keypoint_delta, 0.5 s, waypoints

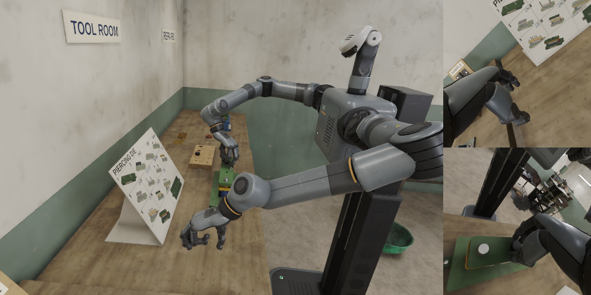R 58 489 1045, -3 100 -3, 79 0 -61, 28, tips 17 24 124, 26 69 124, 6 69 124, -13 40 67. L -15 520 560, 0 100 0, 100 0 -6, 65, tips 17 -6 123, 27 -87 125, 6 -87 125, -13 -40 66. Base. Camera 633, 2 38 92, 100 -6 0

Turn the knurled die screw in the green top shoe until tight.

R500500498513500500487500504t501510498i500496500m500495499r500500498 L500500500t500500500i500500500m500499499r500500500
